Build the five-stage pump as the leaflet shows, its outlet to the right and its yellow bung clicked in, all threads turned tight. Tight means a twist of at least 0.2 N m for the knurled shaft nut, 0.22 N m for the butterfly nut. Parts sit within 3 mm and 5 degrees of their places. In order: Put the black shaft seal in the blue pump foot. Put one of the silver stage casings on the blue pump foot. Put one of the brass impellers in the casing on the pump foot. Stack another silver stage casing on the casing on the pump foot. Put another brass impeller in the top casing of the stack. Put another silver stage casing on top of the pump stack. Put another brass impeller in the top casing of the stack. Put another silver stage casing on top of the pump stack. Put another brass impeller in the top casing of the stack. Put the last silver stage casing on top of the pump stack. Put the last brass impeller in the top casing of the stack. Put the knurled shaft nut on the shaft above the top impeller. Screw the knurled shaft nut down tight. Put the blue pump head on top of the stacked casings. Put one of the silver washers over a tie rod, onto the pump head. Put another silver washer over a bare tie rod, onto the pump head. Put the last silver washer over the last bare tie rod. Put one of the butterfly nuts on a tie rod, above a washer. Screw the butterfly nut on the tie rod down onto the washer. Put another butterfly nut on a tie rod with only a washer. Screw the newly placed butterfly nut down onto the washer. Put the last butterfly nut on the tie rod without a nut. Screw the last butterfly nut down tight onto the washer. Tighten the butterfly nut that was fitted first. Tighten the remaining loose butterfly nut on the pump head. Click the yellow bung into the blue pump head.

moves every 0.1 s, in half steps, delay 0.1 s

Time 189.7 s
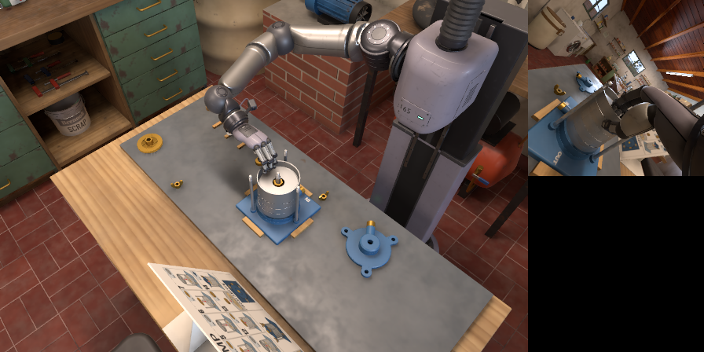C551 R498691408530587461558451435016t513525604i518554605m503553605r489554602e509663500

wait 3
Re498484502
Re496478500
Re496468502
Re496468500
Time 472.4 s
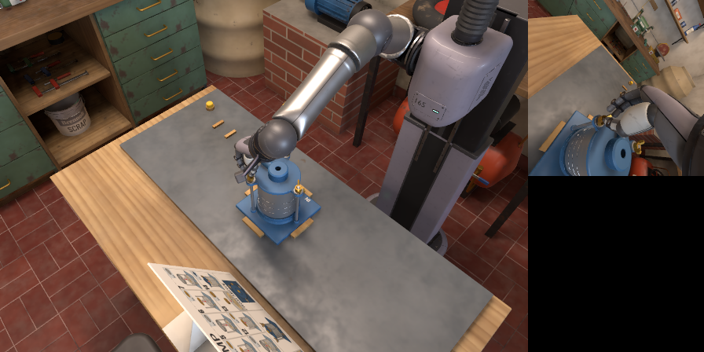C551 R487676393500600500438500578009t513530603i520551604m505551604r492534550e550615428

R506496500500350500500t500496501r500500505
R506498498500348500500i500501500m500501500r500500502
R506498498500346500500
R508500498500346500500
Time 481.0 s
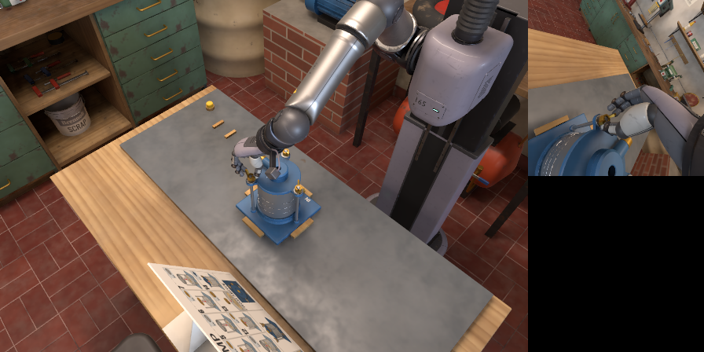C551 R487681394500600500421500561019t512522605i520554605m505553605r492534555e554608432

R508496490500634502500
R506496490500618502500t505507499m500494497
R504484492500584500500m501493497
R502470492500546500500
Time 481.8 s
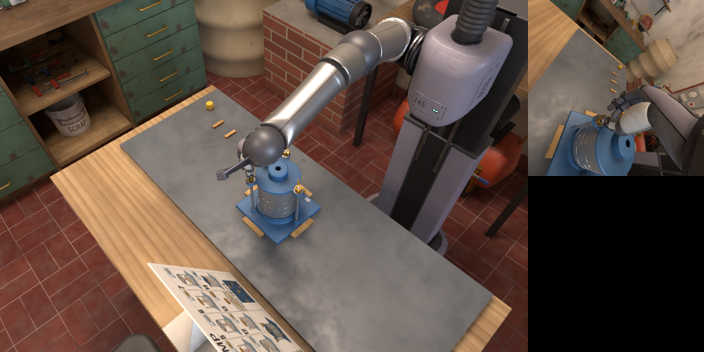C551 R487677393500600500466500594009t517529604i520554605m506548603r492534555e546624425

R506496502500364500500m500506503
R506496502500352500500
R506498500502350500500e520406590
R506498500500348500500t499499500m500501500
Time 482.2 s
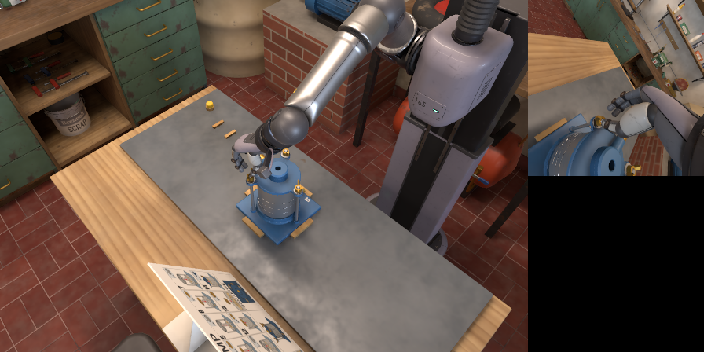C551 R487676393500600500412500548015t514526604i520554605m506553605r492534555e555606433

R506500498500348500500
R506500498500346498500
R508500498500348498500
R506500496498350498500
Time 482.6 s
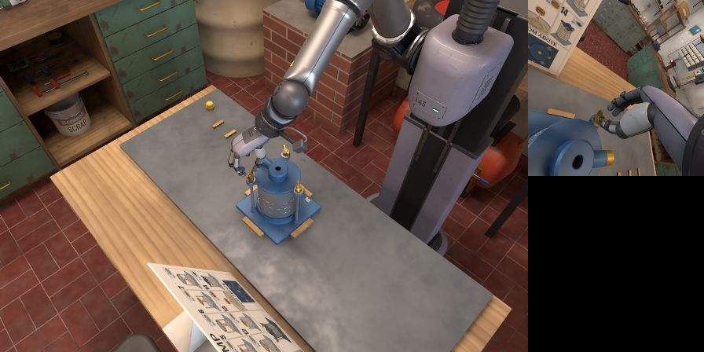C551 R487676393501600502406501467016t513525604i520554605m505554605r492534555e551596450

R502498498498354500500
R496496500496358500500
R492494504496360500500
R492496508498358500500
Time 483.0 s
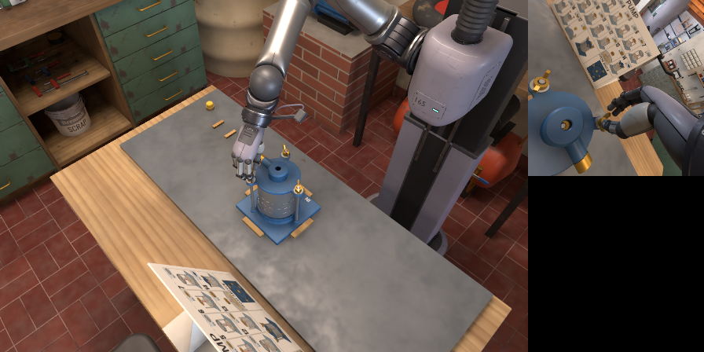C551 R489677392500600502458502409016t513525604i520554605m505554605r492534555e529607475

R494498508498360498500
R498498506496392498500
R500498502494434498500
R502498502496470498500
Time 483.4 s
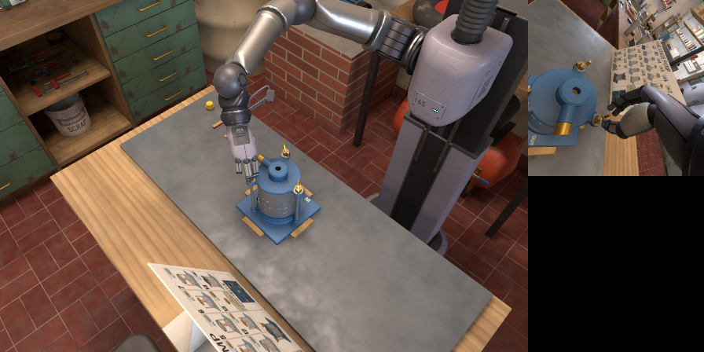C551 R487676393499600501525501403016t513525604i520554605m505554605r492534555e517626478

hold
R504498500
hold
R504500498500496500500
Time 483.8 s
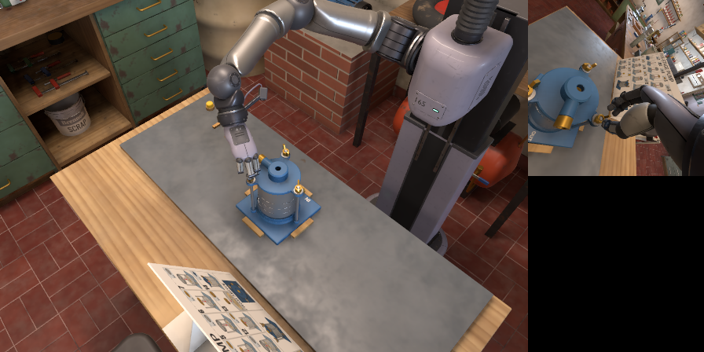C551 R487676393500600500533500406016t513525604i520554605m505554605r492534555e516628476

R502500500502466500500
R502500500502434500500
R502514500500432500500
R504530498500460500500
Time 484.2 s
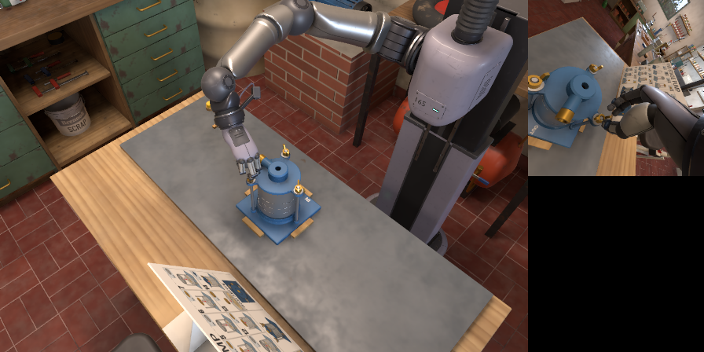C551 R487676393500600501551501414016t513525604i520554605m505554605r492534555e516630473

R502530500500520500500e496510526
R502518502500580502500e500480574
R502506502500620502500
R504500502498638502500
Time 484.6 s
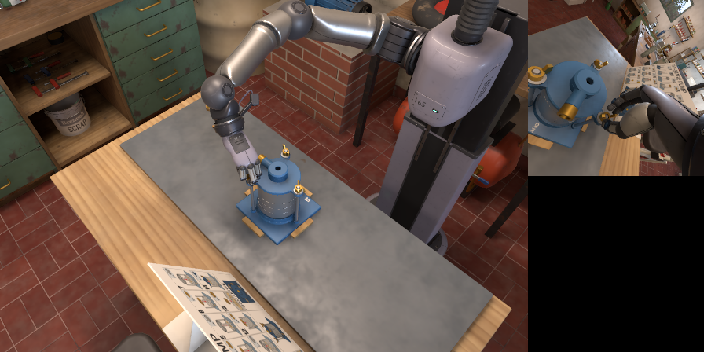C551 R487681393499600502540502409017t513525604i520554605m506556606r492534555e516632472

R506498500496642500500m500497499
R506498498494638500500
R506498500496636500500m499496499
R504498502496636502500e634356378
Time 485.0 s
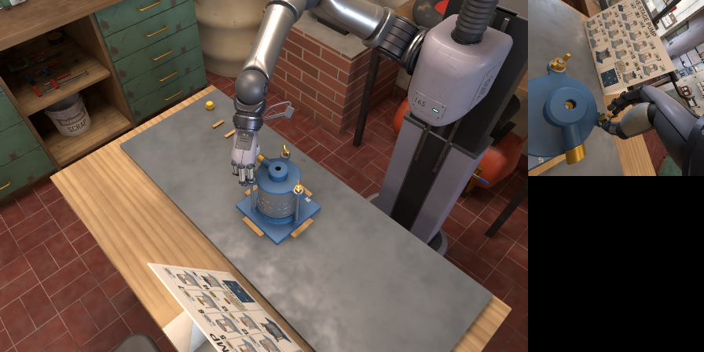C551 R488681392500600502467502406018t511524604i520554605m506555605r492534555e521618480

R500494504498642504500m499497499
R496492504498648504500t503502501
R494490506498652506500m500498500
R494490504498654506500e608512352
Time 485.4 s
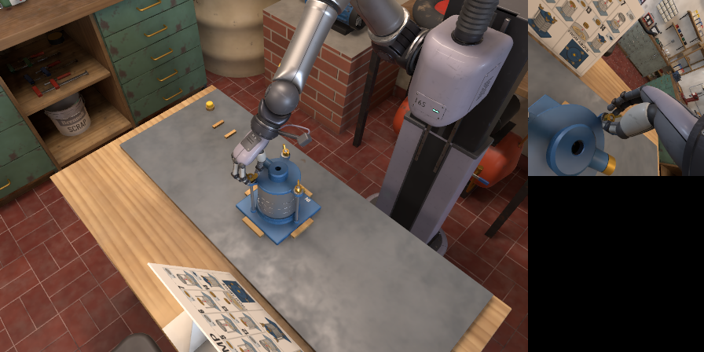C551 R488682392502600502411503454017t512524605i520554605m505554605r492534555e542598458

R496492504498654506500t501501500e570542374
R502494500500652506500t500500499m500497499e530564394
R504496500500652504500t500501499e490580416
R506498498500652504500t500502499
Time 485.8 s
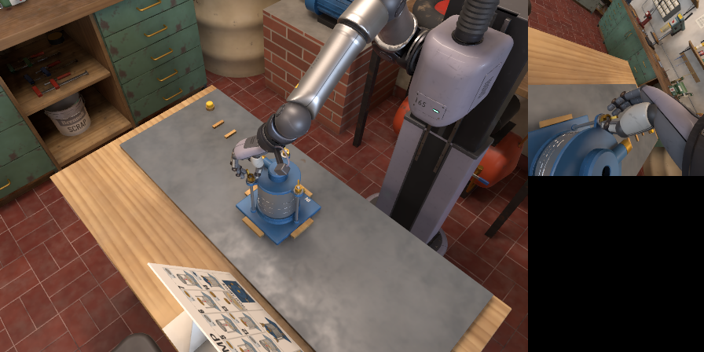C551 R487681393501600500406500535017t513524605i520554605m505553606r492534555e555602437

R506492498500634502500
R508478498502592500500
R506468498502532500500m500498499
R506470502502460500500t501502500e518456524
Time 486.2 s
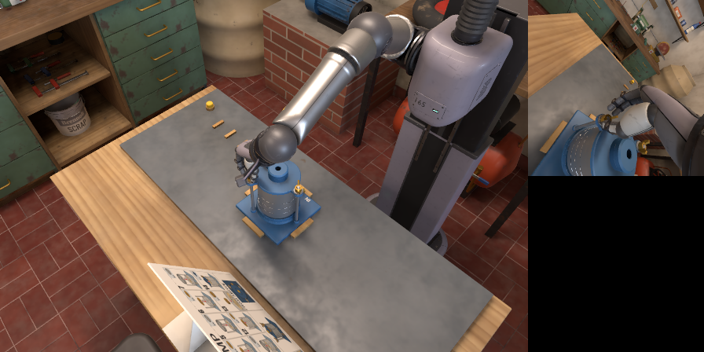C551 R487679393500600500448500585016t512525604i520554605m505554606r492534555e550616427

R506480504500402500500t501501500
R504490502500368500500m500501500
R504496502500352500500t500499500
R504498500500348500500
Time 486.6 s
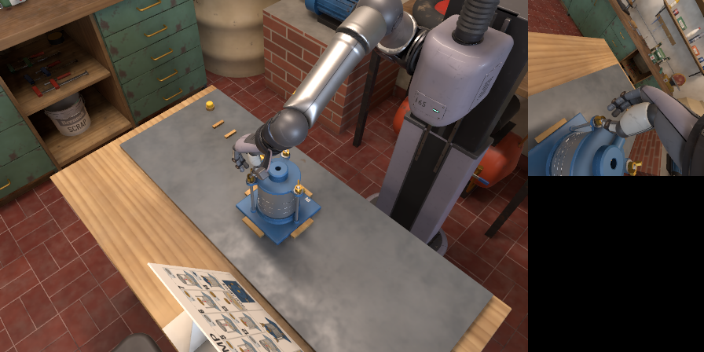C551 R487676393500600500415500552014t513526604i520554605m505552605r492534555e554607433

R506500500500348500500m500501500
R508500498500348500500
R508500498500348498500
R506500496500350498500
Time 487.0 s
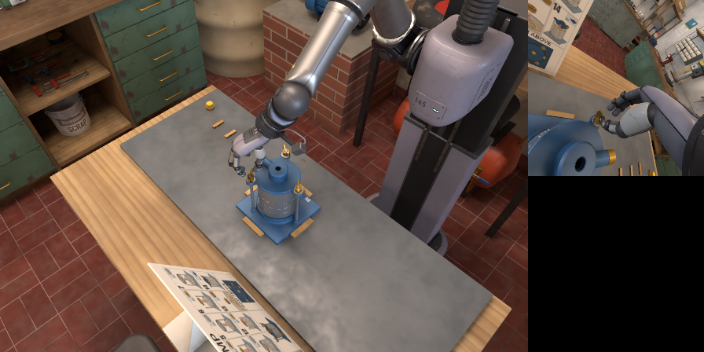C551 R487677393500600501404500473016t513525604i520554605m505553605r492534555e552596448

R502498496498352500500
R498496498498358500500
R494494504496360502500
R492494508498358500500
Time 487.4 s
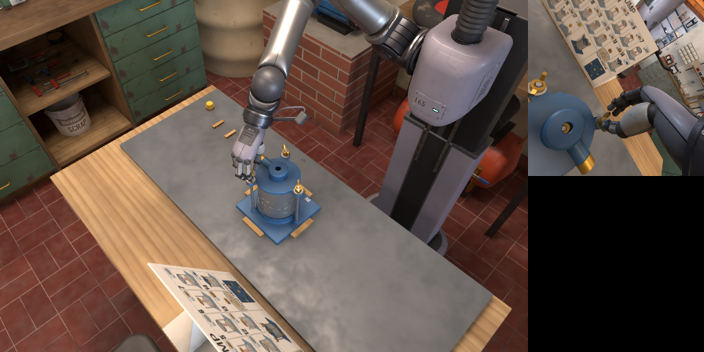C551 R489677392500600502453502412016t513525604i520554605m505553605r492534555e530605474

R492496508498354498500
R494496506498350498500
R498498504496354496500
R504498500494392496500
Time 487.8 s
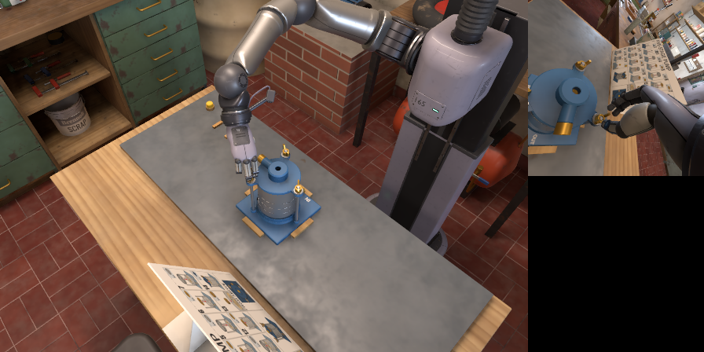C551 R487676393499600503529503404016t513525604i520554605m505553605r492534555e517626478

R506500500496436496500
hold
hold
hold
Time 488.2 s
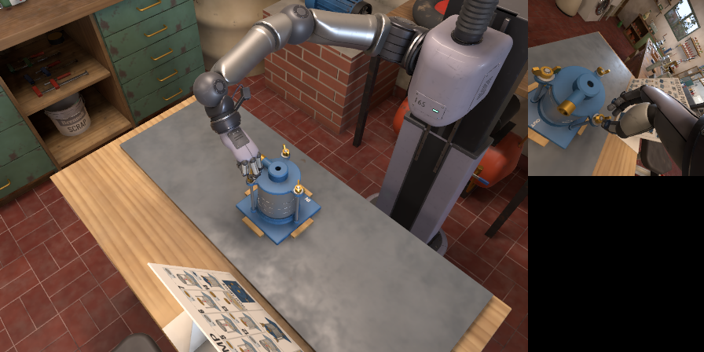C551 R487676393500600500562500422016t513525604i520554605m505553605r492534555e516632467

hold
R502516498
R502530500500508502500
R502530500500546502500e494498552
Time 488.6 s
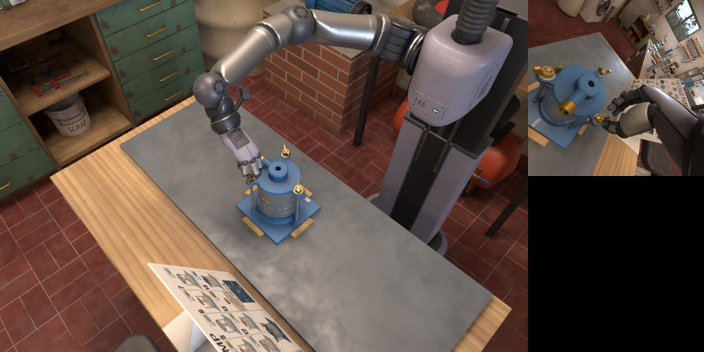C551 R487677393500600500562500422016t513525604i520554605m505553605r492534555e516633467

R502518502500592502500e500474586
R502506502500626502500m500499500e512448594
R504500502498640500500
R506498500496640500500m500496500
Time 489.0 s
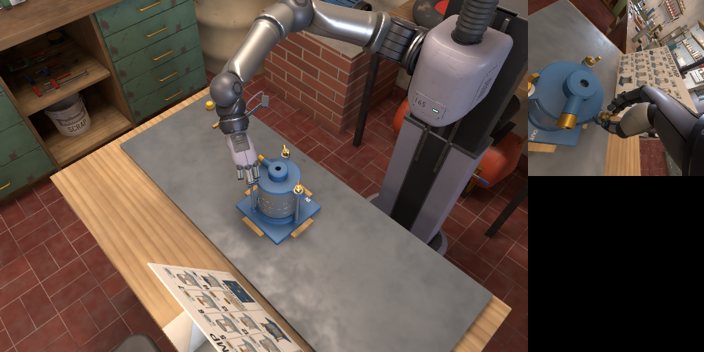C551 R487681393499600502521503402018t513525604i520554605m506557606r492534555e516630476

R506498498496638500500
R506498500496636502500m499495499
R506496502496636502500m499495498
R502494504496640504500t504502500m500494498
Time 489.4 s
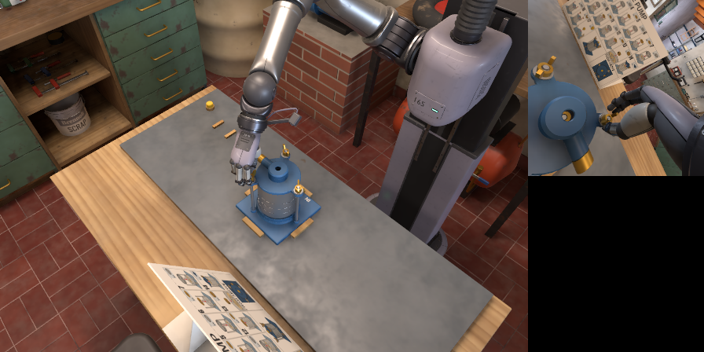C551 R488682392501600502442502419019t509523604i520554605m505556606r492534555e530606471

R500490504496646504500t505503500e660430326
R500488504498652506500t506503500m500493497e638476336
R500488502498654506500e604516356
R502490500500656506500t505503500m500492497e568544374
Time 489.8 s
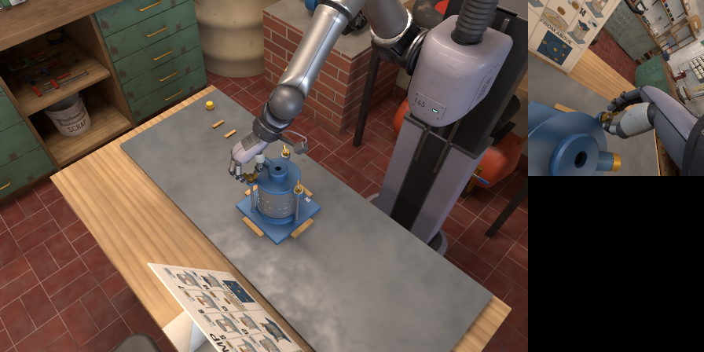C551 R487682393502600501401502485018t512524605i520554605m505556606r492534555e552598446

R504490496500654506500m500492497e530566394
R508492494500654504500m500493497e490582416
R508496492500654504500e462600430
R508488492500632502500t504506499
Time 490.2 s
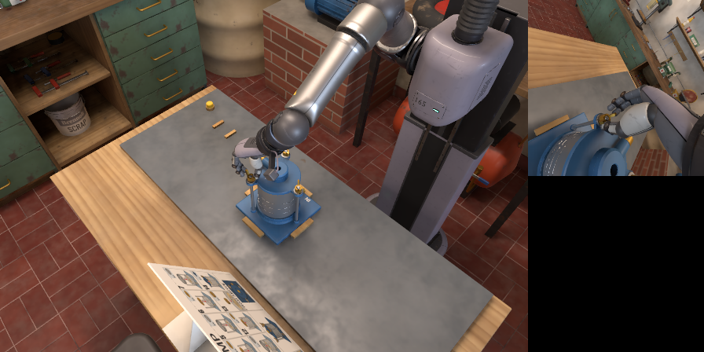C551 R487681394501600500416500555019t512523605i520554605m505554606r492534555e555605434

R506474492500590502500m500493497
R504464492500526502500
R502468492500454502500t505505498m500491496
R502478494500398502500t505505498
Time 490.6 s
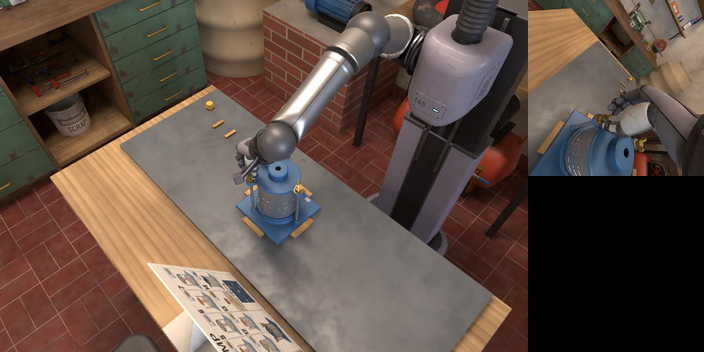C551 R487677393500600500443500582013t515527604i520554605m505551604r492534555e550614428

R504492498502366500500t500500499m500499500e538404570
R506494502500354500500t497497501m500505502
R506496502500350498500m500506503
R506498500500348498500
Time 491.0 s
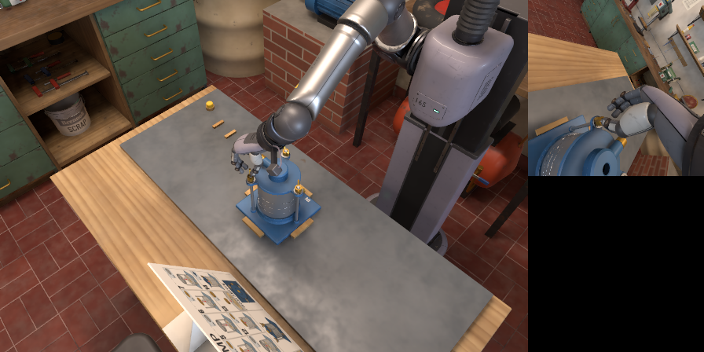C551 R487677393500600501402500522014t514526604i520554605m505552604r492534555e555600440

R508500498500346500500t499499500
R508500496498348500500
R508500496498350500500
R504498496498354500500
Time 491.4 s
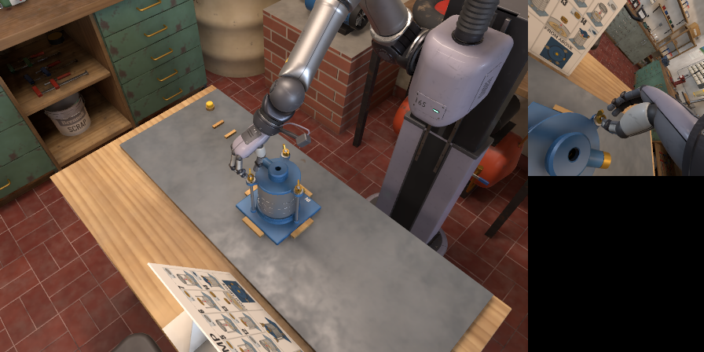C551 R488677393501600502413501451016t513525604i520554605m505553605r492534555e547596455

R498496500498358500500
R492494504498360500500
R490494506498358500500
R492496508498354498500
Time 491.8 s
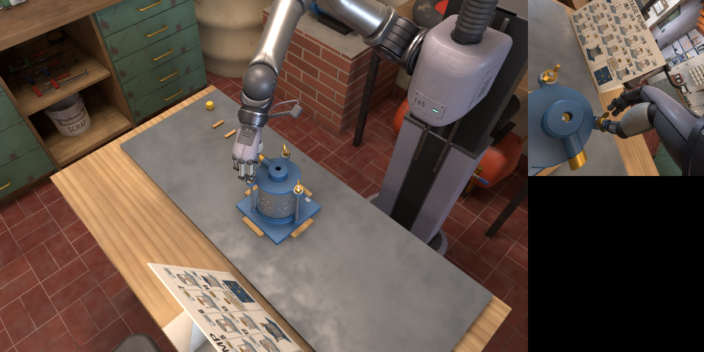C551 R488677392499600502472502404016t513525604i520554605m505553605r492534555e525612478

R496496506498350496500
R500498504496358496500
R504498500494396496500
R506500500494440498500
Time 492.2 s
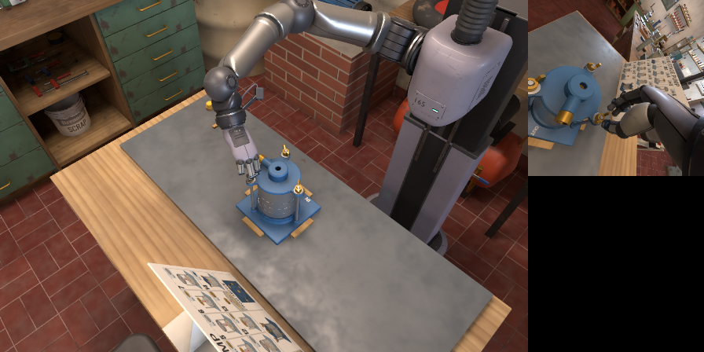C551 R487676393499600502548502412016t513525604i520554605m505553605r492534555e516629474

hold
R504498502
hold
hold
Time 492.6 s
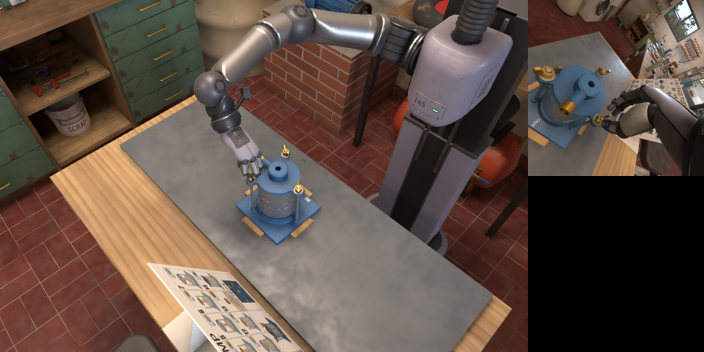C551 R487676393500600499562500422016t513525604i520554605m505553605r492534555e516633468

hold
hold
R502498500502508500500
R502498500502544500500
R502498500502586502500e502470578
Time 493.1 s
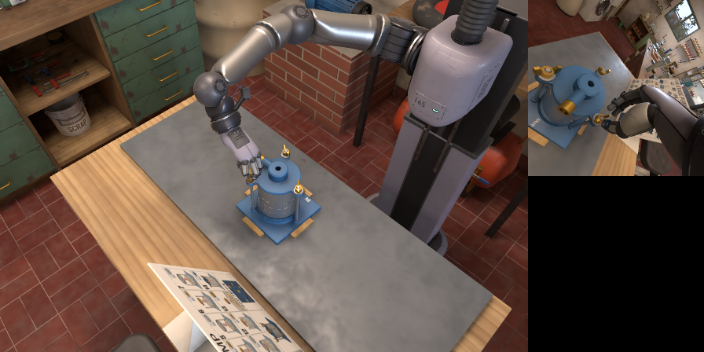C551 R487677393500600500562500421016t513525604i520554605m505553605r492534555e516633468

R504496500500620502500
R506496502498636502500
R508496498496640500500
R508498496494640500500
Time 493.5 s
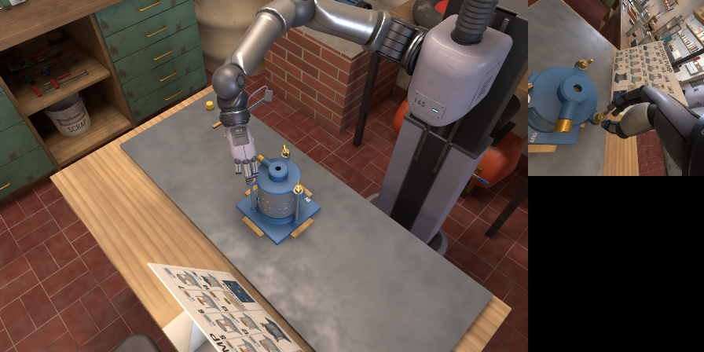C551 R487677393499600503513503401016t513525604i520554605m505553605r492534555e517626479

R506498496494638500500
R502496500496638502500
R498494506496642502500e644384358
R494492506498644504500
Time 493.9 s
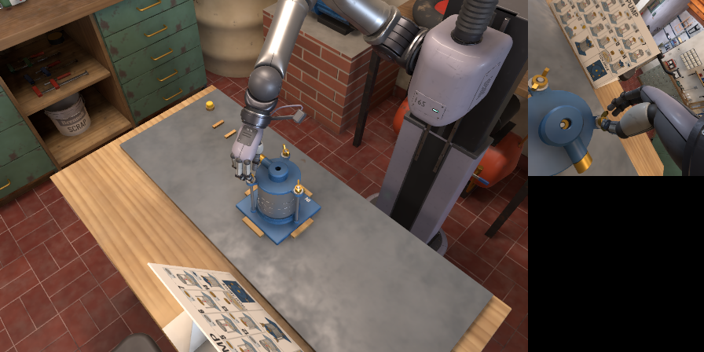C551 R488677392501600502442502419016t513525604i520554605m505553605r492534555e530605473

R494492504498646504500
R496494500498648504500
R500496498498648504500e564536372
R504500496500644504500
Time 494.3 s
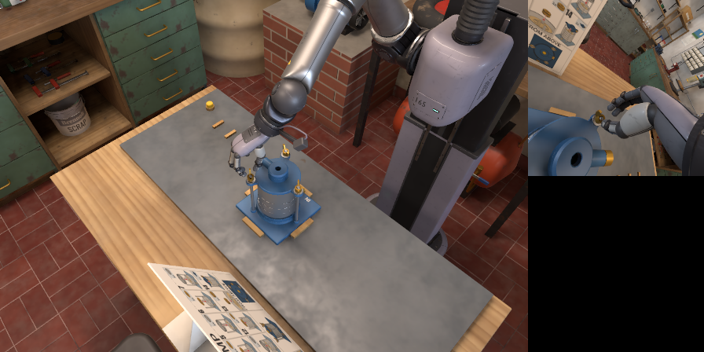C551 R487677394501600501401501483016t513525604i520554605m505553605r492534555e550596450

R508514494500610502500
R510530494500570500500
R508532496500556500500
R504522500500568500500
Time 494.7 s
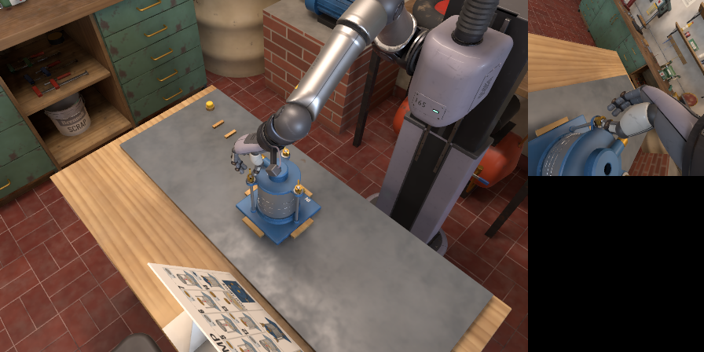C551 R487678393499600500411499546016t513525604i520554605m505553605r492534555e555604435

R504510500500588500500
R504504498500602500500
R504502498500606500500
R504500498500606500500
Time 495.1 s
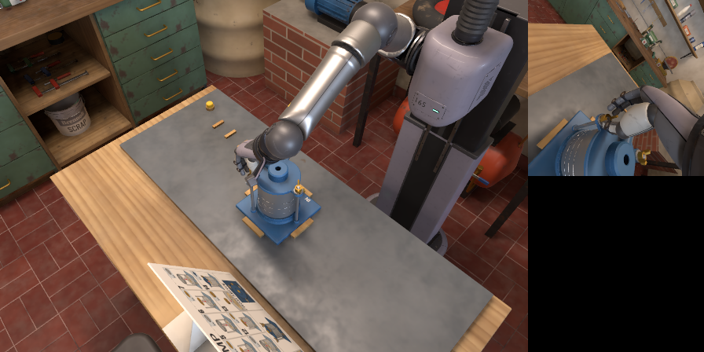C551 R487681393499600500438500579017t512525604i520554605m506554606r492534555e551614428

R506488500500580500500
R506472500
R506468500500494500500m499497499
R506476500500446500500m499496498e532426516
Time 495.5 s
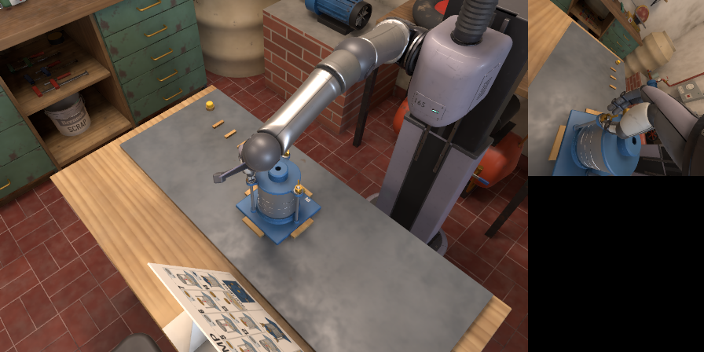C551 R487680393499600500481500598018t512525604i520554605m506556606r492534555e544629425

R506486502500410500500
R504494502502382500500m500499499
R502496502502364500500m500501500
R504498502502354500500m501501501e542392574
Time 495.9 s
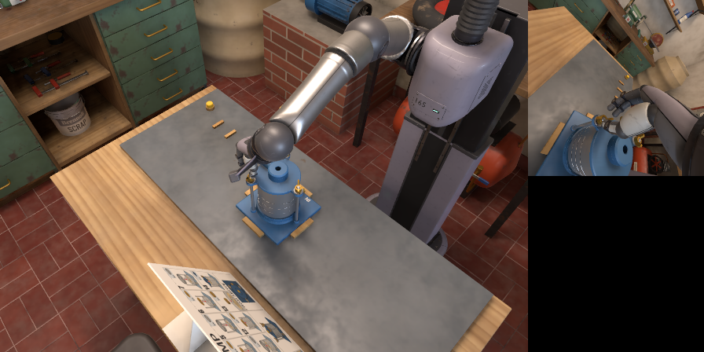C551 R487677393499600500439500579015t513525604i520554605m505552604r492534555e552611430

R506498500500350498500
R508498500500348498500
R508500498500346498500
R506500498500346500500e428468638
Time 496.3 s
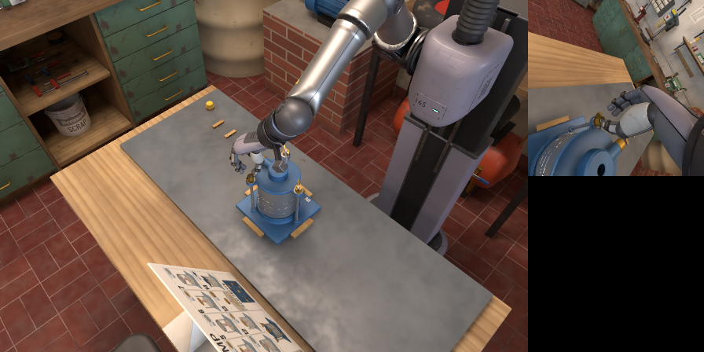C551 R487677393500600501402500521016t513525604i520554605m506553605r492534555e554600440

R506500498498348500500
R504500498498352500500
R502498498498356500500
R498496500498360500500
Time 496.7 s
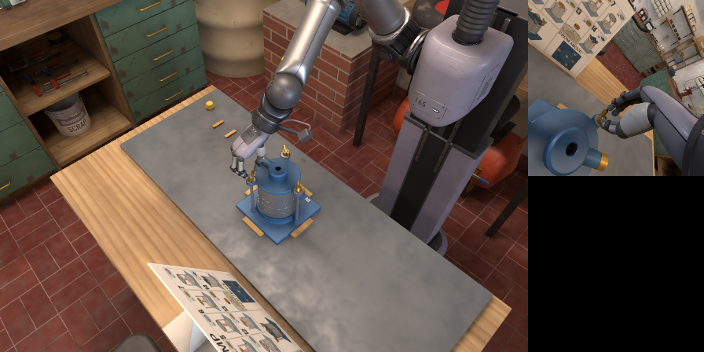C551 R488677393501600502425501434016t513525604i520554605m506553605r492534555e535601469

R494496504498364500500
R492496506498362498500
R492498508498358498500
R496498506496384498500
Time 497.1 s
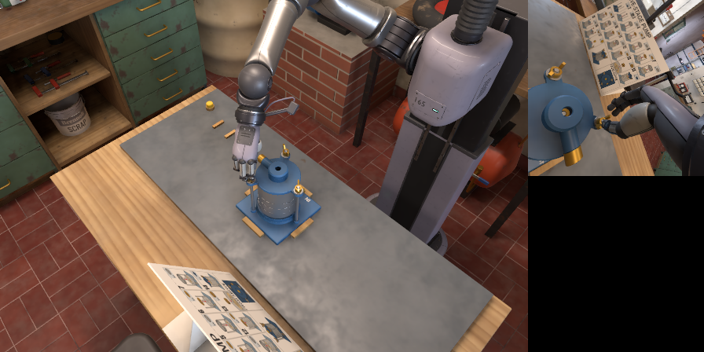C551 R488677392499600502491502400016t513525604i520554605m506553605r492534555e519623480

R500498504494424498500
hold
hold
hold
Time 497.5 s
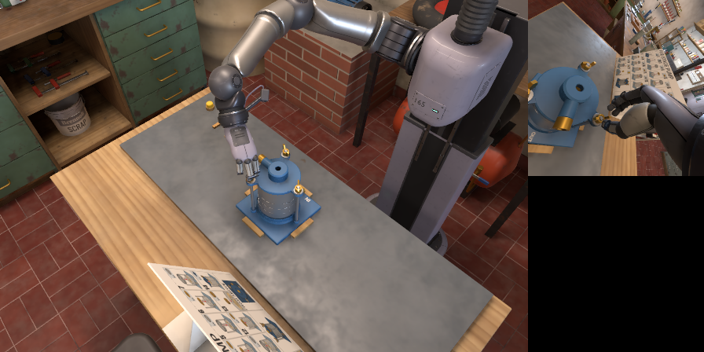C551 R487677393500600500531500405016t513525604i520554605m506553605r492534555e516629477

hold
R502516498
R502530498502508500500
R502530500502546500500
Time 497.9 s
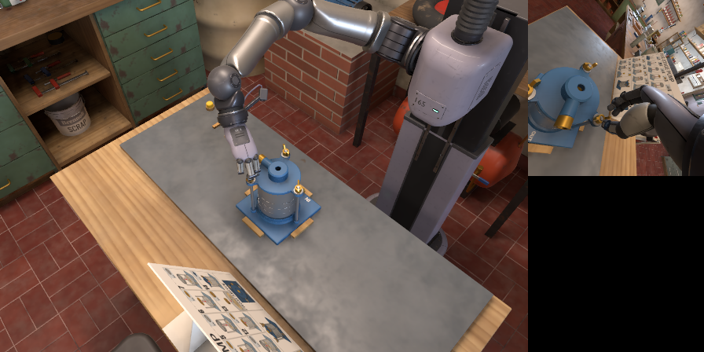C551 R487677393500600500533500406016t513525604i520554605m506553605r492534555e516629477

R502518500502590502500e518456540
R502506500500620502500e536418532
R506500500498632502500m499498499
R506500500496634500500
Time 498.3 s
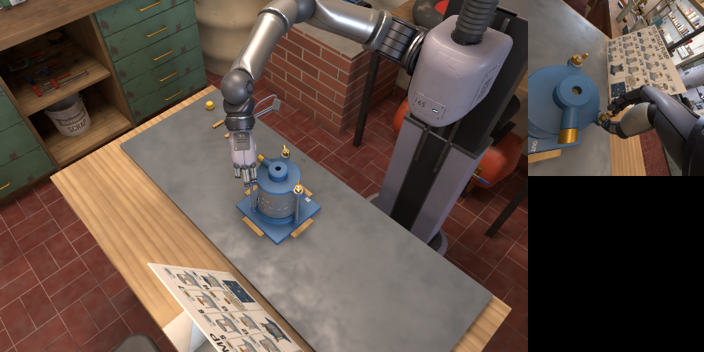C551 R487681393499600502488502401017t513525604i520554605m506556606r492534555e520620480

R504500502496634500500m499497499
R500496504496636502500
R498492504498642504500m500498499
R496490504498650506500t503502500m500498499e644458332
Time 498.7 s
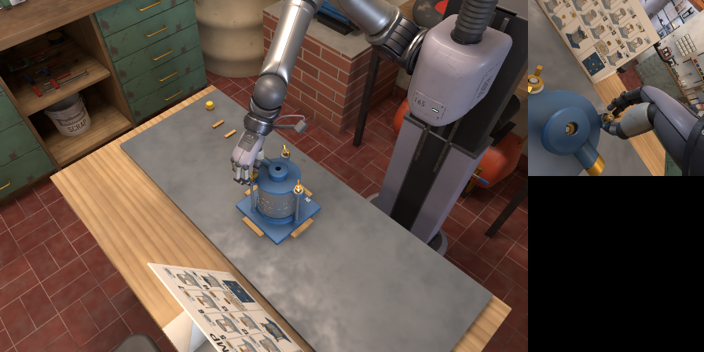C551 R488682392502600501432502426018t511524604i520554605m505554605r492534555e534603468

R496490504500654506500m500497499e614502348
R496492504500654506500e578534370
R500494502500654506500e544558386
R504496500500652504500t501502500
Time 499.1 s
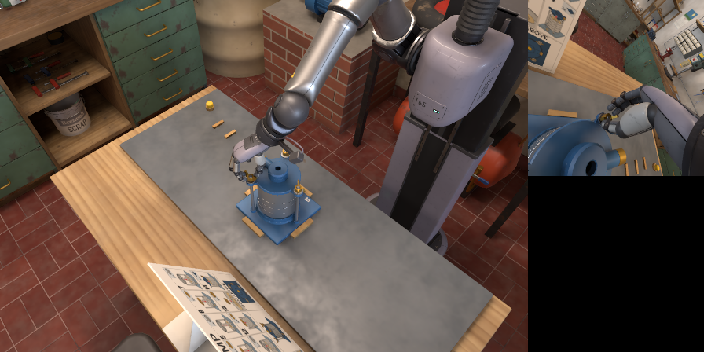C551 R487681393501600500400501509017t513524605i520554605m505554605r492534555e554601439

R506498498500652502500
R508498496500646502500t501503500
R506500496500634500500t501503500
R506500496500622500500
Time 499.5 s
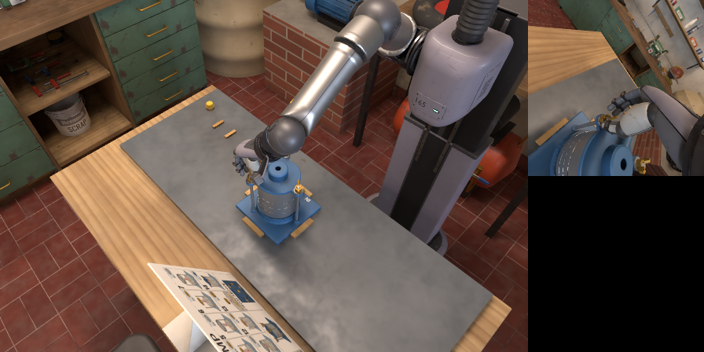C551 R487681393500600500432500573017t512524605i520554605m505553605r492534555e552612429

R506488500500592500500
R506472502
R506468502502500500500
R506474502502450500500
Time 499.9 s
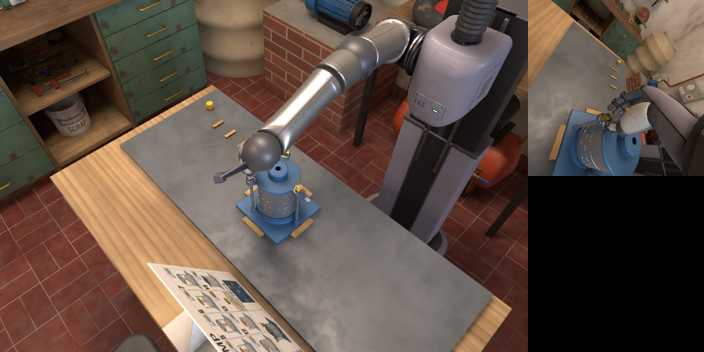C551 R487679393499600500482500598015t513526605i520554605m505554605r492534555e544628425

R504486500502412500500t500499500e554398522
R502494502500384500500m500501501e562382538
R502498502500366500500
R504498502500356500500t499499500
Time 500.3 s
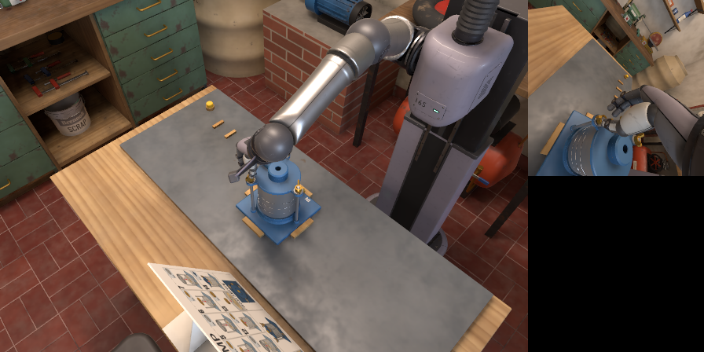C551 R487677393499600500448499585014t513526605i520554605m505552605r492534555e550616427

R506496502502350500500m500501500e526404586
R508498500502348500500
R508500498500346498500
R508500498500346498500
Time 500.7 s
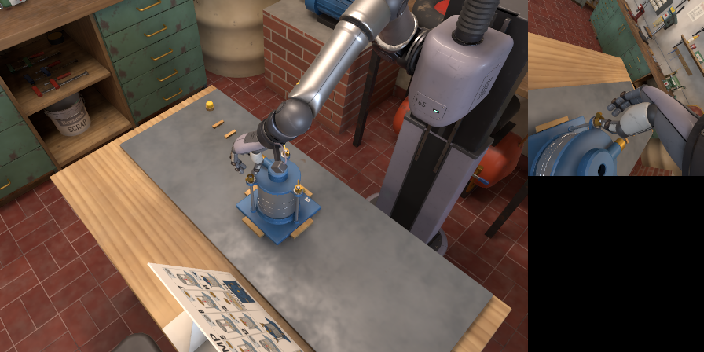C551 R487677393500600501401499512016t512525605i520554605m505554605r492534555e555598443

R506500498498348498500
R506500498498352500500
R502498496498356500500
R498498498498360500500
